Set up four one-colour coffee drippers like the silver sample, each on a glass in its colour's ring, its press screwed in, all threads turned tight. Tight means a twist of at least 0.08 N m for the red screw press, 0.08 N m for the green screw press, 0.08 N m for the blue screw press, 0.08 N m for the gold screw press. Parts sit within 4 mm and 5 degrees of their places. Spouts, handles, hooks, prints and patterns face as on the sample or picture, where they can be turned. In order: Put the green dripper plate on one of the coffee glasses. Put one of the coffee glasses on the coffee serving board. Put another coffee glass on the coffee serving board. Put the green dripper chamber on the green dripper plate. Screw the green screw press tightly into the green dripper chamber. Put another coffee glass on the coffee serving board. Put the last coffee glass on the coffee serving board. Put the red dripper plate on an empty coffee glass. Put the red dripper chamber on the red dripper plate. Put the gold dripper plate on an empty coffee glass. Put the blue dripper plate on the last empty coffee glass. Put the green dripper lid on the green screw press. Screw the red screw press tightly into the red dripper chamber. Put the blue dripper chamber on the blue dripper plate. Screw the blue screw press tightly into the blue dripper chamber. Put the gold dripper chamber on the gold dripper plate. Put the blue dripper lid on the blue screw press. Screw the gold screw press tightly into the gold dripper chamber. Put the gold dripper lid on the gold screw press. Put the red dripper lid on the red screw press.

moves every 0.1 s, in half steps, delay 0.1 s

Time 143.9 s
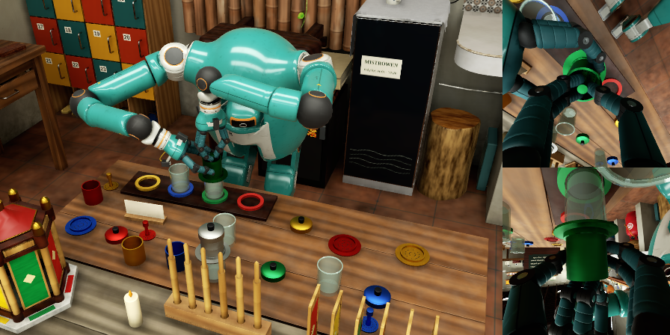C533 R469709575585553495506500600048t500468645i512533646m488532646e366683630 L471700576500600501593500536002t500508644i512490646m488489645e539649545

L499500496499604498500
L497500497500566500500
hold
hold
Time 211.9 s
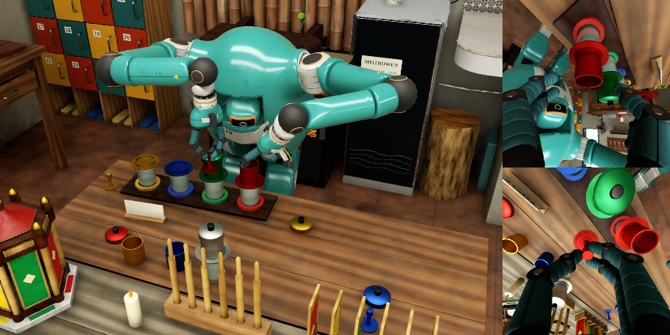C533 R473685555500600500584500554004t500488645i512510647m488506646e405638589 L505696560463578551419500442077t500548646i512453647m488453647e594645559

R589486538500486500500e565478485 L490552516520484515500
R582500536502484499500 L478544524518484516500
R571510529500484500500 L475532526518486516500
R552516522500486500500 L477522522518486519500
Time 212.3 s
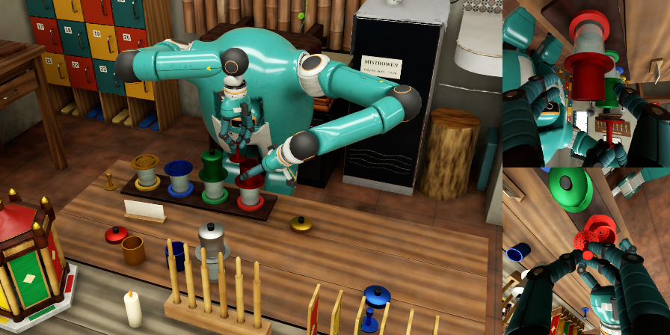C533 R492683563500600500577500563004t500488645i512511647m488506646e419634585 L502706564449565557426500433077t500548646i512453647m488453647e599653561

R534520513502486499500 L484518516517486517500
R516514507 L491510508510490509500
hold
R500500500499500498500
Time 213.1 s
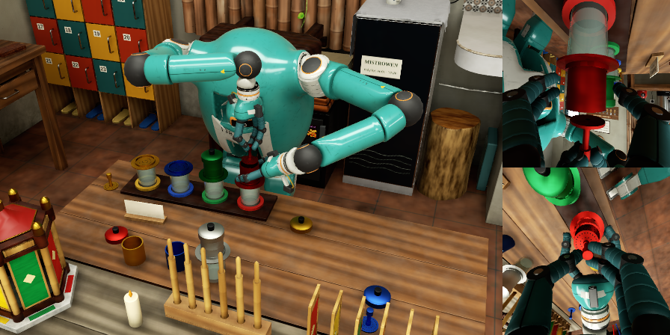C533 R498686565500600500572500569004t500488645i512510647m488506646e425636583 L499708567438553558432500427074t500546646i512455647m488455647e601658562

R496516508498500501500 L497500503t500496500i500505500m500505500
R498512501 L497500503t500496500i500505500m500505500
R500512500 Lt500496500i500505500m500505500
R500518500 Lt500495500i500505500m500505500
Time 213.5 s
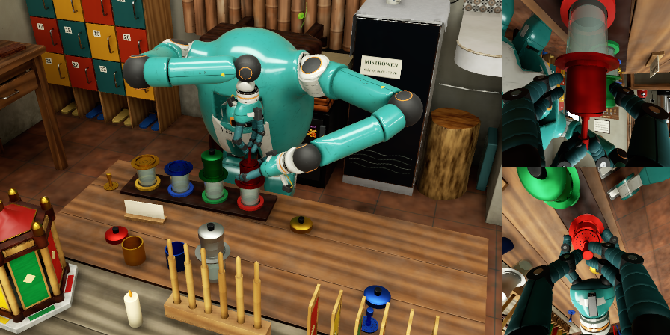C533 R498690567500600499572501569004t500488645i512510647m488506646e425637583 L498708567438553557432500427063t500541646i512461647m488460647e601658562

R500528500 Lt500495500i500505500m500505500
R500536500 Lt500495500i500505500m500505500
R499536498 Lt500495500i500505500m500505500
R499528498 Lt500499500i500501500m500505500
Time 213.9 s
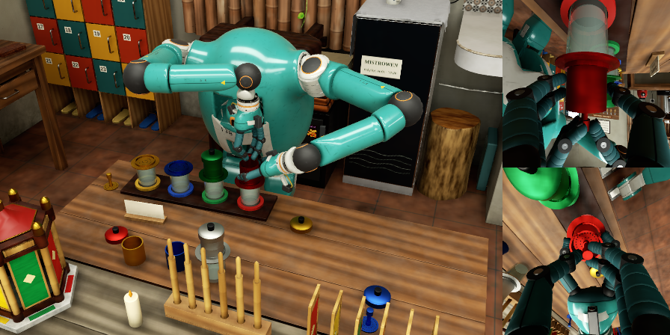C533 R498696567500600499572501569004t500488645i512510647m488506646e424641582 L498708567438553557432500427053t500536646i512465647m488465647e601658562

R500518500 Lm500506500
R500510500 Lt500496499i500503499m500503499
Lt500489498i500507499m500505499
Lt500485497i500510498m500509498
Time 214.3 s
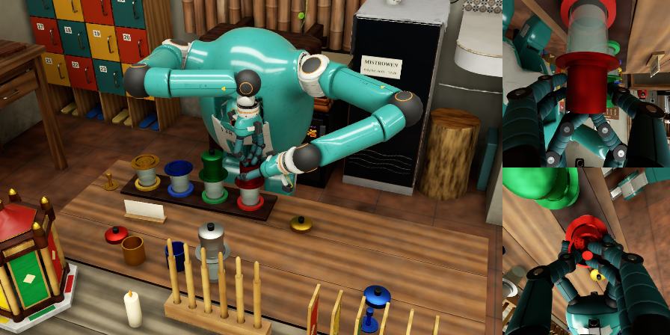C533 R498699566500600499572501569004t500487645i512510647m488506646e424643582 L498708567438553557432500427052t500536646i512466647m488467647e601658562

Lt500485497i500511498m500511498
Lm500512497
Rt500509496i500491496m500496498 Lt500483496i500514498m500514497
R500498500t500503499i500497499m500498500 Lt500473491i500521495m500521494
R500496500t500499500i500501500m500501500 Lt500469489i500524494m500524493
R500494500t500498500i500502500m500502500 L500502500t500469489i500525494m500525493
R500494500t500497500i500503500m500503500 Li500525493
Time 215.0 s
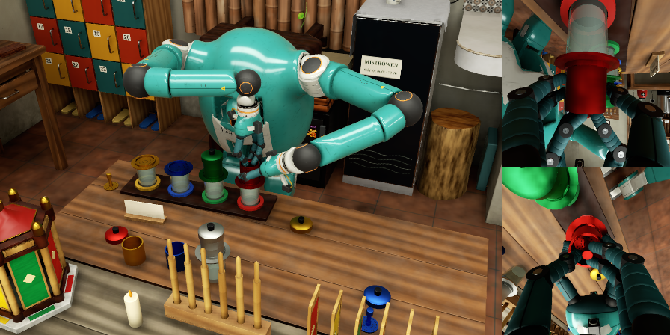C533 R498699567500600499572501569007t500486646i512512647m488507647e424643582 L498708567438553557432500427048t500533645i512467646m488468647e601658562

Rt500496500i500504500m500504500
Rt500496500i500505500m500509500 L502502499
Rt500498500i500503500m500510500
hold
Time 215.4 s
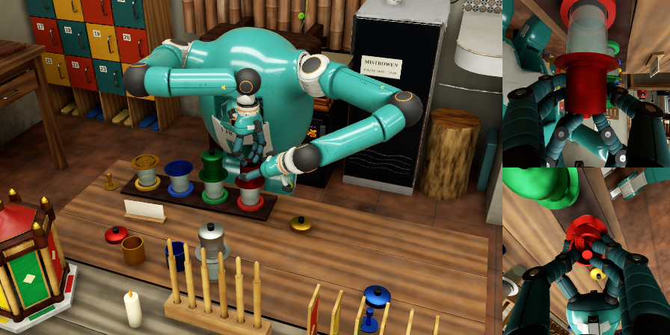C533 R498698567500600499572501569016t500482646i512516647m488514647e424643582 L498709567438553557432500427048t500533645i512467646m488468647e601658562

Rt500505500i500495500m500496500
R497502497i500494500m500495500
R496504495t500505500i500494500m500495500
R497506497t500505500i500494500m500494500
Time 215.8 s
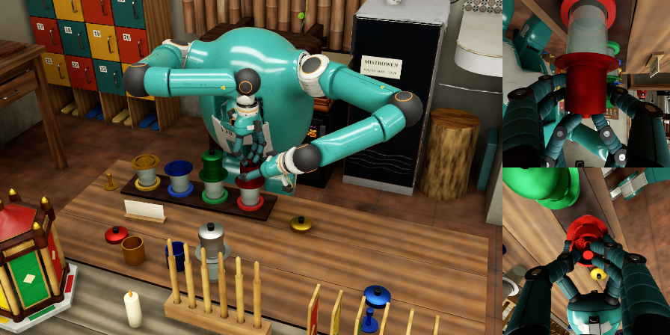C533 R497699566500600499572501569011t500486646i512513647m488514647e424643582 L498709567438553558432500427048t500533645i512467646m488468647e601658562

R499506498t500505500i500499500m500497500
Rt500503500m500500499
R499504498500504500500t500510495i500490495m500491496
R500504500500522500500t500520489i500481491m500482492e498494501
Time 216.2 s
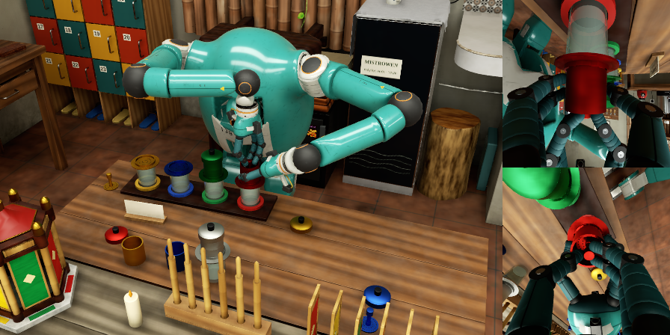C533 R497699566500600499573501569007t500489646i512512647m488513647e423643582 L498709567438553558432500427048t500533645i512467646m488468647e600658562

R500504500500546500500t500527483i500475487m500476488
R498502501500572500500i500476488m500478489
R498502501500594497500i500477489e495484504
R500502503500604497500t500525485m500479490
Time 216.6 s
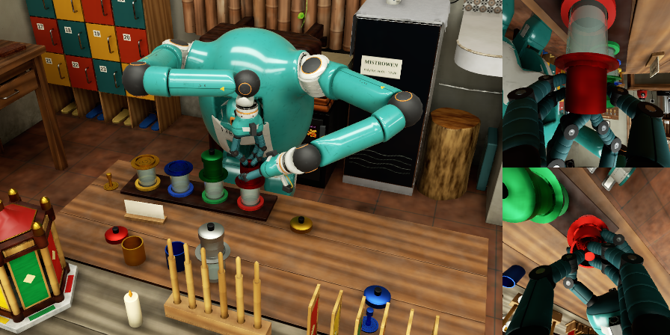C533 R497700566500600500594500534002t500491644i512510646m488510646e423642582 L498709567438553558432500427048t500533645i512467646m488468647e601658562

R500502503500606500500
R501502502500606500500
R501502502500608500500
R501502502499608498500e501480504
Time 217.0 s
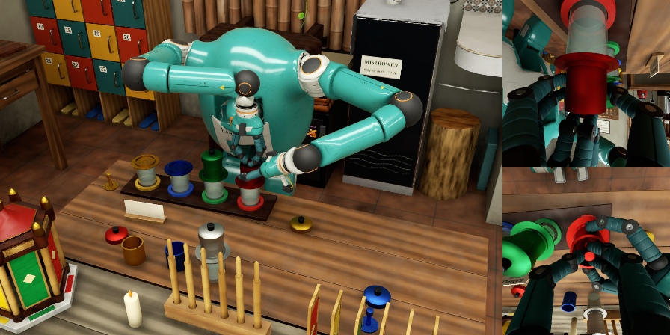C533 R497700567500600500590500456002t500491644i512509646m488510646e423639583 L498709567438553558432500427048t500533645i512467646m488468647e601658562

R501502502499606498500
R501502502502606499500
R503502500502608499500e507480505
R503502500500608500500
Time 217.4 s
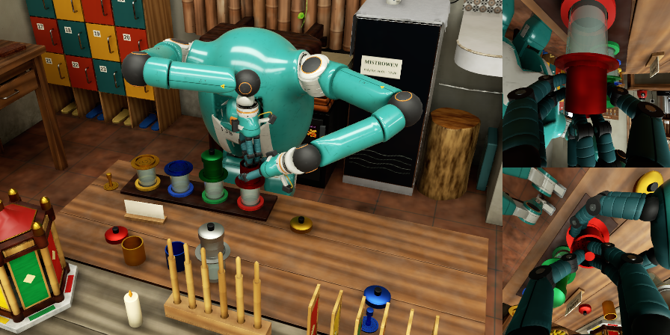C533 R498700568500600500531500405002t500491644i512509646m488510646e424635584 L498709567438553558432500427048t500533645i512467646m488468647e600658562

R503502500500606500500
R502502499500606500500
R502502499500606500500e509480505
R502502499499606498500 L501502502
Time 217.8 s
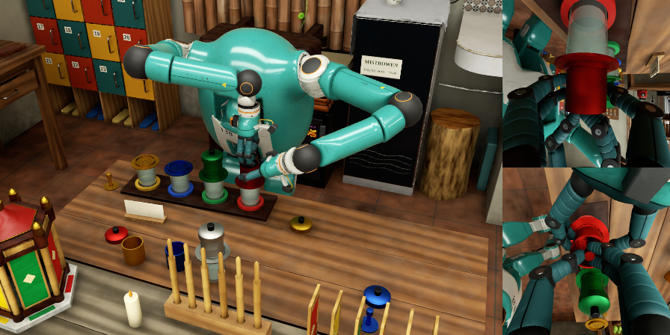C533 R498700567500600500454499411002t500491644i512509646m488510646e425631585 L498709567438553558432500427048t500533645i512467646m488468647e600659562

R502502499500606497500e506476508
R500502497502608499500
R500502497500600500500
R500502497500562500500
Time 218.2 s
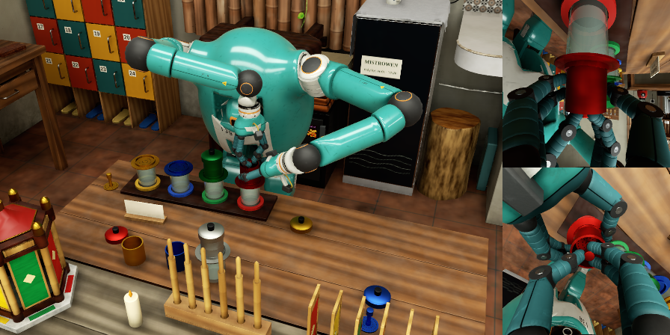C533 R499700567500600499404500471002t500491644i512509646m488510646e427626586 L498709567438553558432500427048t500533645i512467646m488468647e600658562

hold
R500502500500504500500
R500502500500500500500
hold
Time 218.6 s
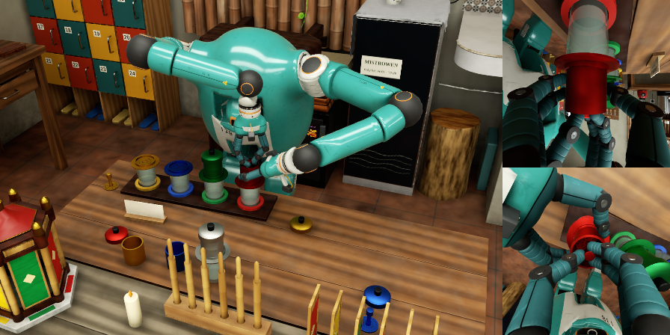C533 R499700567500600499401500490002t500491644i512509646m488510646e428624587 L498709567438553558432500427048t500533645i512467646m488468647e600658562

Rt500519489i500483492m500484493
R499498498t500507497i500494498m500494498
R500496500t500499500i500501500m500501500
R500494500t500499500i500502500m500502500
R500492500500496500500t500498500i500503500m500503500
R500492500500484500500t500497500i500504500m500504500
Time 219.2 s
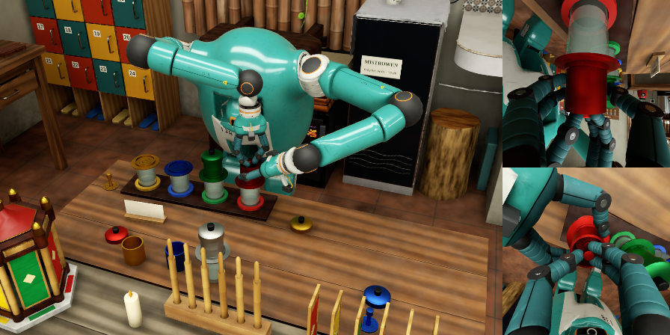C533 R499699567500600500401500489006t500488645i512511647m488512646e428624587 L498709567438553558432500427048t500533645i512467646m488468647e601658562

R500496500500466500500t500495500i500506500m500505500
R498500501500434500500e495510497
R498500504500406500500i500503500m500502500
R498500504501394502500
